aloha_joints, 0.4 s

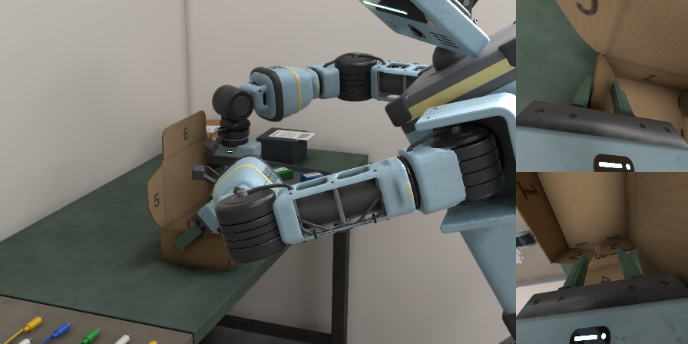R joints 123 22 -96 74 93 -85 -38, 606 -125 76, 0 0 -100, 100 0 0, 53. L joints 105 28 -89 103 28 -76 82, 624 86 50, 72 -2 -69, -2 -100 0, 35. Torso joints 337. Base. Camera -56 1475 680, 34 -89 -30, -94 -35 -1
[1.837, 0.481, -1.560, 1.795, 0.495, -1.332, 1.428, 0.32, 2.146, 0.378, -1.683, 1.290, 1.619, -1.480, -0.663, 0.48, 0.337, 0.000, 0.000, 0.000]

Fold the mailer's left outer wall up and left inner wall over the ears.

[1.839, 0.468, -1.571, 1.770, 0.497, -1.380, 1.426, 0.21, 2.129, 0.367, -1.688, 1.267, 1.627, -1.482, -0.672, 0.48, 0.336, 0.000, 0.000, 0.000]
